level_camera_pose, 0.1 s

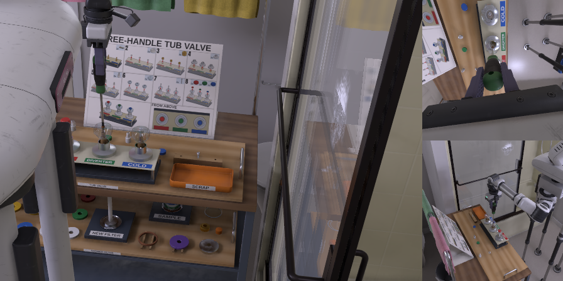R -240 539 1213, -1 100 0, 6 0 -100, 31. Base. Camera 1700, 3 52 85, 100 -7 0
R440635553499600500506500400031 B500500500

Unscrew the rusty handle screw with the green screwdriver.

R440636554500600500553500415021
